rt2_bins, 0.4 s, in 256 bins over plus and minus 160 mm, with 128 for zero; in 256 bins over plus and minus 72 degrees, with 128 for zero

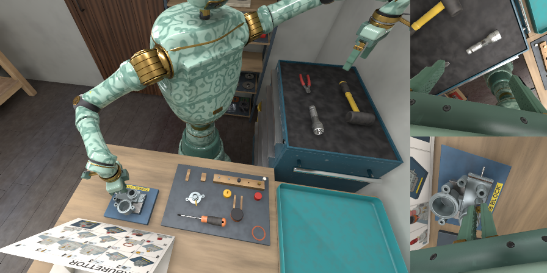R 194 -523 114, 1 -1 -100, -95 31 -1, 9. L 458 361 476, 0 0 -100, 0 -100 0, 110. Base. Camera 637 -446 867, -48 36 -80, 60 80 0

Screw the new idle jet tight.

0 128 128 128 128 128 128 199 128 128 128 128 128 128 0 128 128 128
